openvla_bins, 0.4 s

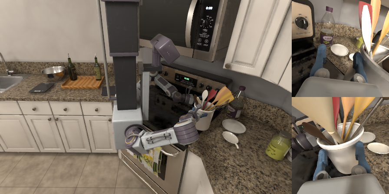R 350 99 1029, 68 -23 70, 72 36 -59, 72. L 411 24 1167, 99 12 -6, -11 51 -86, 69. Base. Camera 794, 1 -87 -50

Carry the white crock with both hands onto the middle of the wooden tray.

128 128 128 128 128 128 255 128 128 128 128 128 128 255 128 149 143
